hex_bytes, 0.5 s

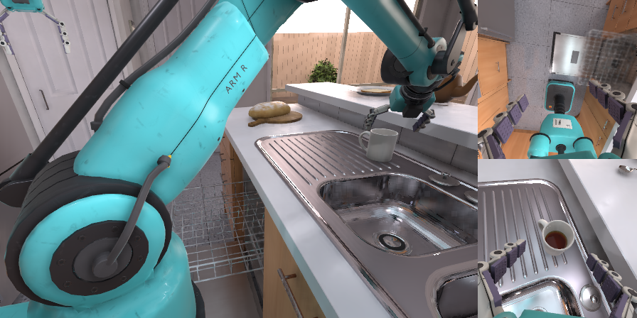R 462 216 691, 17 77 62, 96 0 -27, 116. L -563 -23 723, 0 100 0, 85 0 53, 116. Camera 1240, -1 40 91, 100 3 0

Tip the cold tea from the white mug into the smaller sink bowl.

7F980BB7780080080015A7F6803804800800800000
